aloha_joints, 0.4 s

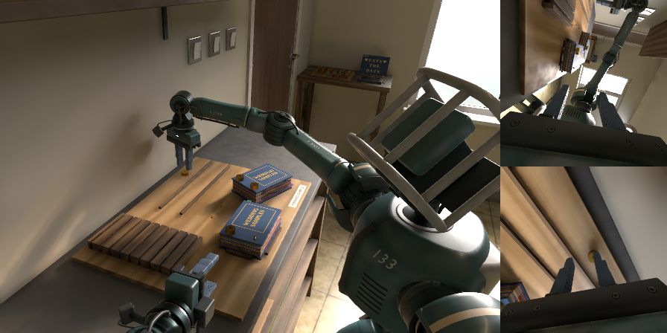R joints 117 52 -116 44 -76 99 -56, 526 -535 65, 1 0 -100, 71 -70 0, 33. L joints 92 42 -86 87 -11 71 9, 432 38 138, -41 -90 -17, -7 -16 99, 50. Torso joints 220. Base. Camera 419 540 625, -9 -88 -47, -100 8 4
[1.610, 0.736, -1.508, 1.523, -0.192, 1.233, 0.160, 0.46, 2.043, 0.904, -2.021, 0.764, -1.320, 1.722, -0.978, 0.30, 0.220, 0.000, 0.000, 0.000]

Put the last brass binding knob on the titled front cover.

[1.610, 0.736, -1.508, 1.522, -0.191, 1.235, 0.159, 0.46, 1.963, 0.845, -2.012, 0.586, -1.319, 1.698, -1.191, 0.30, 0.220, 0.000, 0.000, 0.000]
